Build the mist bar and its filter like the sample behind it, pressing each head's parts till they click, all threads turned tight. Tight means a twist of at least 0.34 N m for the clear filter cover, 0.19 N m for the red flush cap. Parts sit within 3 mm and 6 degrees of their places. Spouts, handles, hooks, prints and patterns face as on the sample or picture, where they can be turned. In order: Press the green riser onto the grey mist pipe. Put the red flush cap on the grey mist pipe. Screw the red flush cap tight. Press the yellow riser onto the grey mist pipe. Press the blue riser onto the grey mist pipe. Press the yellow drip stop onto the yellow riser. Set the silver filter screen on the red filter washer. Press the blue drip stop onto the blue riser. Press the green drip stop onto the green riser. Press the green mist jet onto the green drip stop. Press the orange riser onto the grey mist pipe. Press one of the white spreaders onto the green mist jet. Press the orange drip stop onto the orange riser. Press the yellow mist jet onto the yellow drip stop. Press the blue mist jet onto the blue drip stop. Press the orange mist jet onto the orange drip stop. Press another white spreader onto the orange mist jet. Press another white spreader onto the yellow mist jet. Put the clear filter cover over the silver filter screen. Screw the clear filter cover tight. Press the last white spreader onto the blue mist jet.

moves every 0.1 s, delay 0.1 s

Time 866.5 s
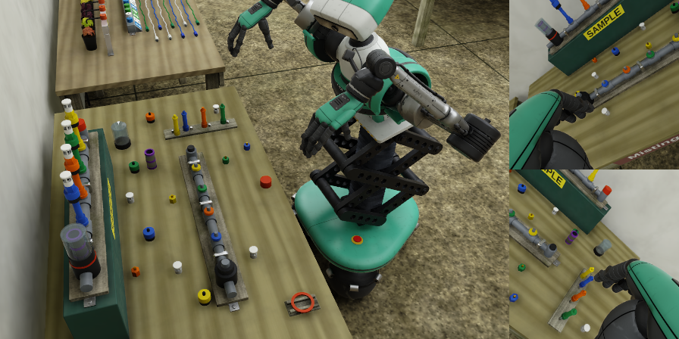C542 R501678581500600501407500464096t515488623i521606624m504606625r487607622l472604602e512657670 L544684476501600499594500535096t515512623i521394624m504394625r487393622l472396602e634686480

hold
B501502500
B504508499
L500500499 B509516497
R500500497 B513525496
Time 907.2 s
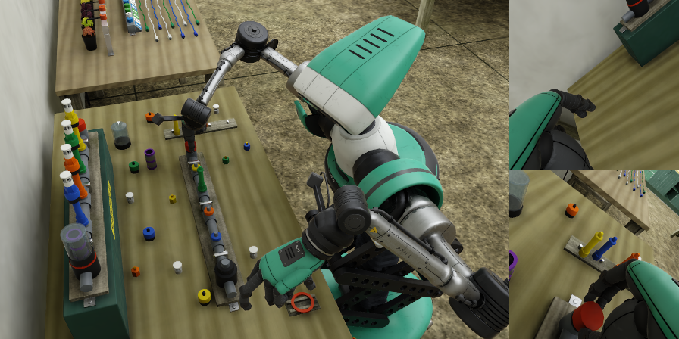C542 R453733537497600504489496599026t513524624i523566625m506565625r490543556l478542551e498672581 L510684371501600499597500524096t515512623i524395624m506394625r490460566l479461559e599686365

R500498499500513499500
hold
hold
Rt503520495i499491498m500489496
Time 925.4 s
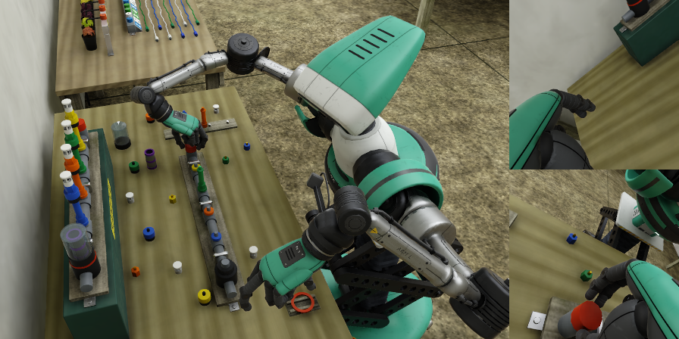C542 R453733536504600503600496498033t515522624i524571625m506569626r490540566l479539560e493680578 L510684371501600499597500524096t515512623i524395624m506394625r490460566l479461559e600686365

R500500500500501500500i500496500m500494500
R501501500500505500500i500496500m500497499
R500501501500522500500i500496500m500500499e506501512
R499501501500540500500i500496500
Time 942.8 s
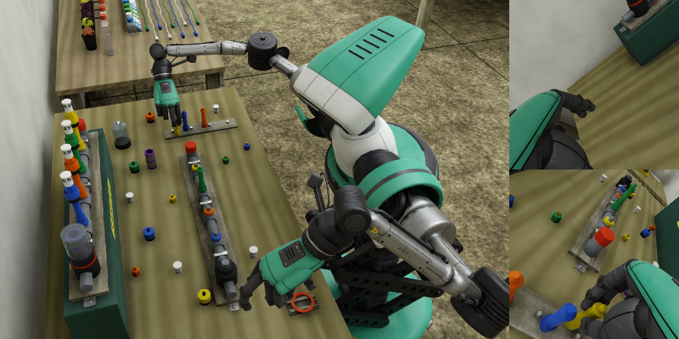C542 R438736571502600497526497403006t515536624i524556625m507558625r490540562l479540556e509689599 L510684371501600499597500524096t515512623i524395624m506394625r490460566l479461559e600685365

R510472477500502500500l500500498
R514471466499503500500m499492497r500501497l500501498
R517472460499504500500i499491497l500501498e510495506
R518473457499504500500t502517494m500492496r500501498l500501498e508493504
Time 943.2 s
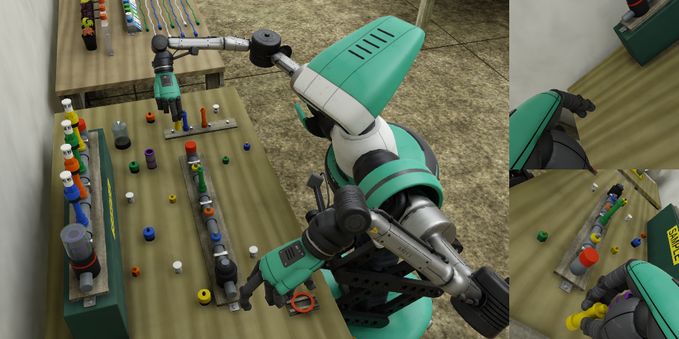C542 R441725562502600497523497403006t515537624i524556625m506558625r490540559l478540553e511687600 L510684371501600499597500524096t515512623i524395624m506394625r490460566l479461559e600685365

R518474456499504500500t502518494i498491497m500491496r500501498e505493502
R519481454499505500500t502518493l500501499e502496501
R519489452498505500500r500501499e502498501
R520498451498505499500i498491496r499502499e500496499
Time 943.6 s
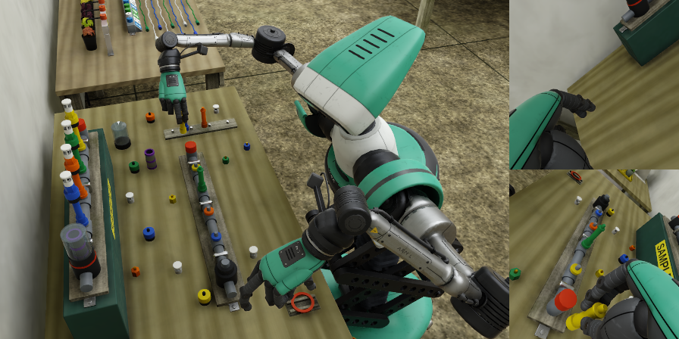C542 R449715543501600496517496402005t515537624i524556626m506558625r490541556l478541551e514685602 L510684371501600499597500524096t515512623i524395624m506394625r490460566l479461559e600685365

R519504453499504499500
R517507459499504500500
R513509466
R509510477499502500500
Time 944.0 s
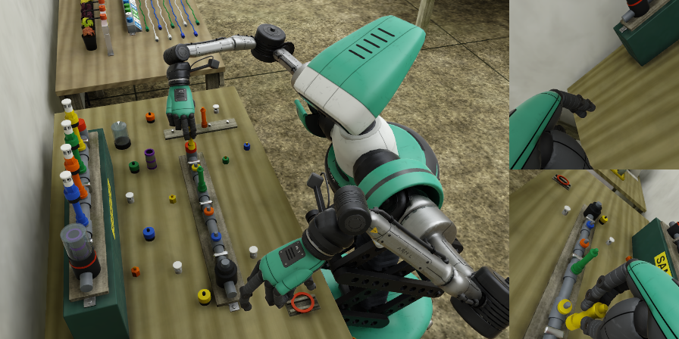C542 R456715524501600495511495401005t515537624i524556625m506558625r490543556l478542551e513683601 L510684371501600499597500524096t515512623i524395624m506394625r490460566l479461559e600685365

R505510487
R502507495499501500500
hold
hold
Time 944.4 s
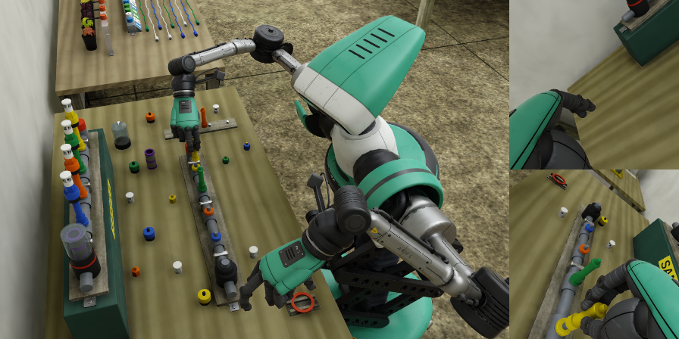C542 R459719517501600494509494401005t515537624i524556625m506558625r489543556l478542551e512684600 L510684371501600499597500524096t515512623i524395624m506394625r490460566l479461559e600685365

hold
R500504500498500502500
R500508501498500503500
R500510502
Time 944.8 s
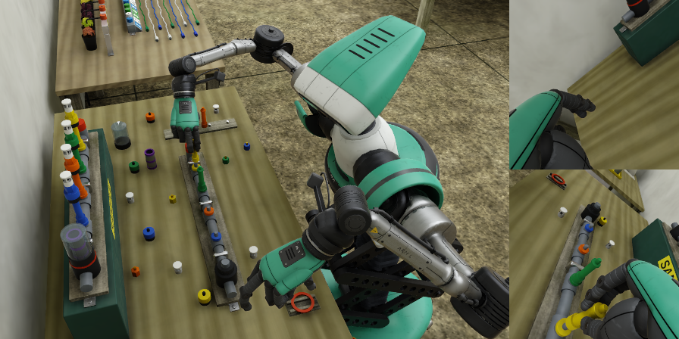C542 R459720517500600493509493401005t515537624i524556625m506558625r489543556l478542551e513684601 L510684371501600499597500524096t515512623i524395624m506394625r490460566l479461559e600685365

R500509501499500501500
R500510500
R501510500
R500506500
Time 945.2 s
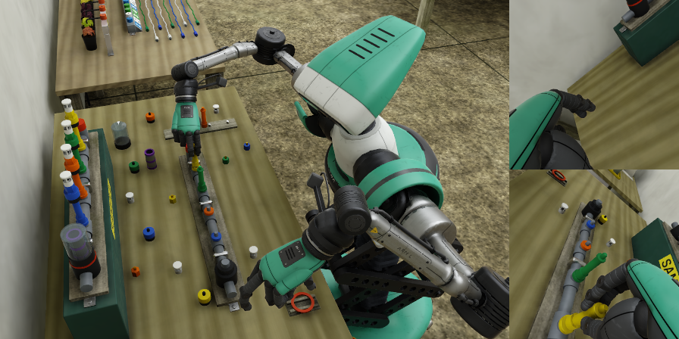C542 R459725517498600492509492401005t515537624i524556625m506558625r489543556l478542551e514687602 L510684371501600499597500524096t515512623i524395624m506394625r490460566l479461559e600685365

hold
R500502500
hold
R500503500t502520492i497489496m499489494
